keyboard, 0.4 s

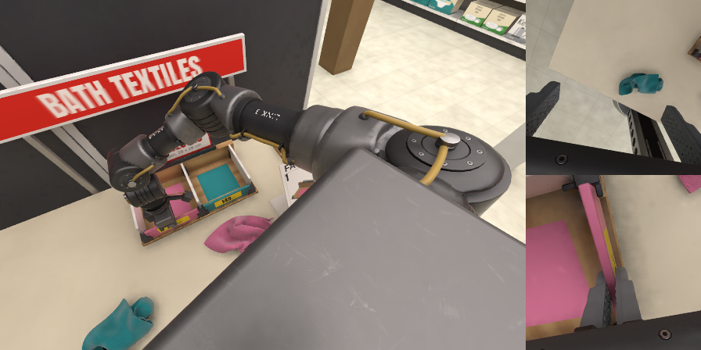R -293 676 286, 0 100 0, 48 0 -88, 7. L -594 199 -35, 0 100 0, 71 0 71, 110. Base. Head -45 55. Camera 725, 0 82 57, 100 0 0

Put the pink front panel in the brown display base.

R> z27
